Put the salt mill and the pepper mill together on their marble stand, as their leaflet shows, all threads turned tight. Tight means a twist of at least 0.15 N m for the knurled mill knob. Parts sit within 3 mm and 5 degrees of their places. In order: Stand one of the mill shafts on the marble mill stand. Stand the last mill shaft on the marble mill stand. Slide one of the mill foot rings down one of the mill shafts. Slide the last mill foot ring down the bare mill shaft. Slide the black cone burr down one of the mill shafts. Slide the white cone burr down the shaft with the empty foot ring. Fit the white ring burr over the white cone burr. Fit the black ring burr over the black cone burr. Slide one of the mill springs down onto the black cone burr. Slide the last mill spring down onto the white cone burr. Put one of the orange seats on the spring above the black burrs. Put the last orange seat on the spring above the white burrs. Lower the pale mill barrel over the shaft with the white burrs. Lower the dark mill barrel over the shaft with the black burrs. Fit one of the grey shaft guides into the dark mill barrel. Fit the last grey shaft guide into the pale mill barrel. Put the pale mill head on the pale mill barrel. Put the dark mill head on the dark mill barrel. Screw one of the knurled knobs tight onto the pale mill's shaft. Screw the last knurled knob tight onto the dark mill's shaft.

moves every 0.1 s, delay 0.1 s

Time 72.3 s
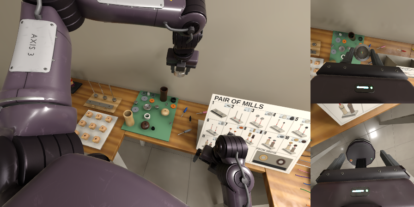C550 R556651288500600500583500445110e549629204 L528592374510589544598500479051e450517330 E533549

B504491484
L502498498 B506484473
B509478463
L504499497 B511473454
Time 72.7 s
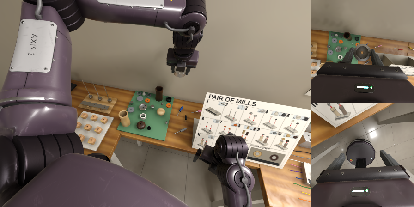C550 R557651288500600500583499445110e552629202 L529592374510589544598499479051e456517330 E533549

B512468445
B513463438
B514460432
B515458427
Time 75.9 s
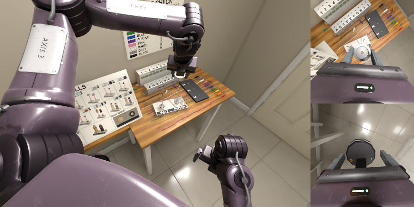C550 R556651288500600500583500445110e549629204 L530604378510589544598500479051e455524334 E533549

L508538513
L506531510501499500500
L504522506
L503514504e506515504
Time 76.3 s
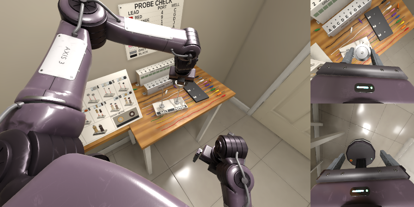C550 R555651288500600500583500445110e549629203 L534620384509589545598500480051e461531336 E533549

L502508501
L500505500
hold
hold
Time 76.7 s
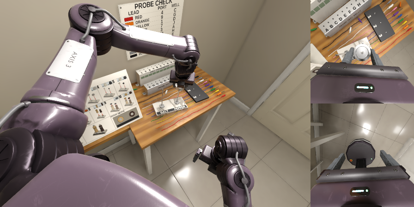C550 R555651288500600500583500445110e549629203 L534624386509589545598500480051e461535337 E533549

hold
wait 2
L500499500
L501499501
L501500502
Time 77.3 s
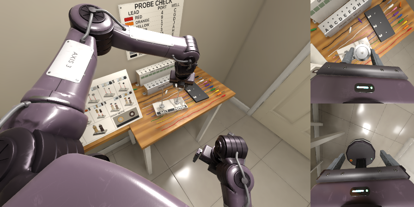C550 R555651288500600500583500445110e549629204 L534624386509589545598500480051e461535337 E533549

L501500503
L501500504
L501500504
L501499503
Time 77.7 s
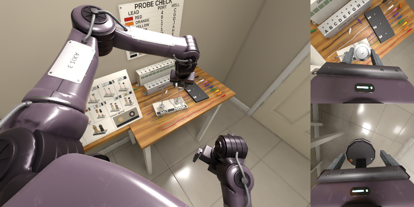C550 R555651288500600500583500445110e549629203 L535624388509589545598500480051e462535337 E533549

L501499503
L501500504
L501500504
L501499503
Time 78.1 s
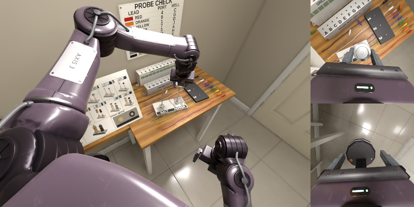C550 R555651288500600500583500445110e549629204 L535625390509589545598500480051e463536337 E533549

L501499503
L501500503500501500500
L501500503
L501501503500500500500
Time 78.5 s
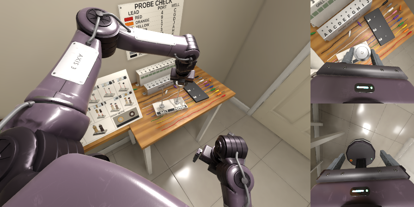C550 R555651288500600500583500445110e549629203 L536625392510589545598500479051e464536337 E533549

L500503502
L500504500
L500503499
L500503498
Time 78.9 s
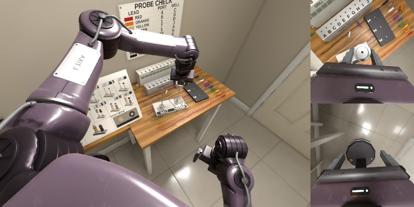C550 R555651288500600500583500445110e549629203 L536627393509589544598500479051e465538337 E533549

L500504498
L500504498
L500503499
L500502499
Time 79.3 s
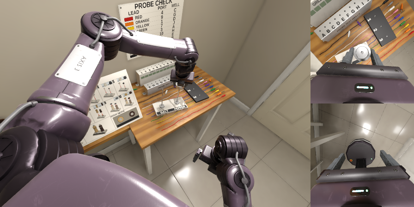C550 R555651288500600500583500445110e549629203 L536629393510589544598500479051e465539337 E533549

hold
hold
hold
L499505498
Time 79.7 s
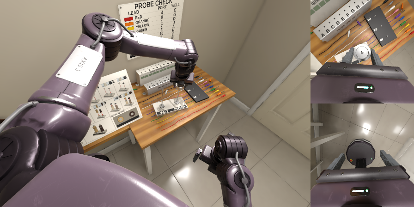C550 R555651288500600500583500445110e549629203 L536630393509589544598500479051e465539337 E533549

L499513498
L500524499
L501533499
L500539498e507529502
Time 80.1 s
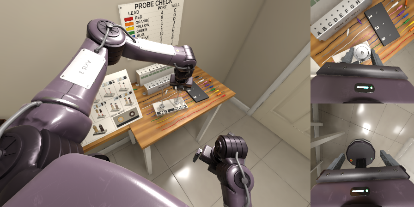C550 R555651288500600500583500445110e549629204 L536640394509589544598500479051e468545338 E533549

L500540498
L499538498
L500533498
L500526498
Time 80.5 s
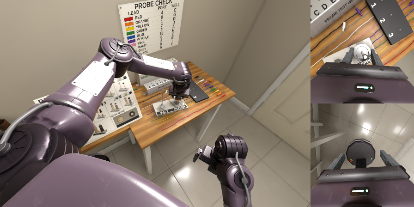C550 R555651288500600500583500445110e549629203 L536658393509589544598500479051e470556338 E533549

L500518498
L500510499
L500505499500500500511
L500501498
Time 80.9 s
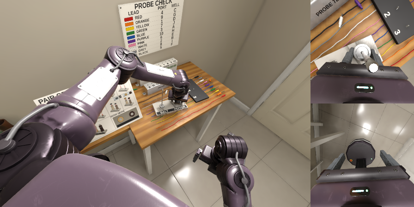C550 R555651288500600500583500445110e549629203 L536664393509589544598500479051e472560337 E533549

hold
hold
hold
hold
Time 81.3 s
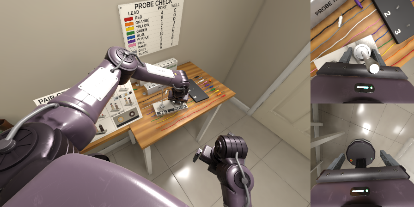C550 R555651288500600500583500445110e549629203 L536664393509589544598500479062e472560337 E533549

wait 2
L499493494
L497485488
L495473483500501500500
L491463480500502500500
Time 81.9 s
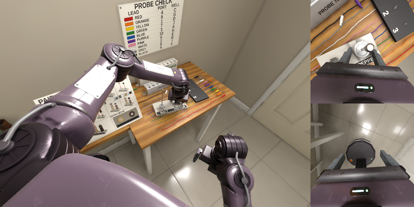C550 R555651288500600500583500445110e549629203 L535658389510589544598500478062e467555338 E533549

L488454483500503500500e475471502
L485450489500505500500e472470500
L482448492500506500500e469472498
L481448494499507501500e468474495
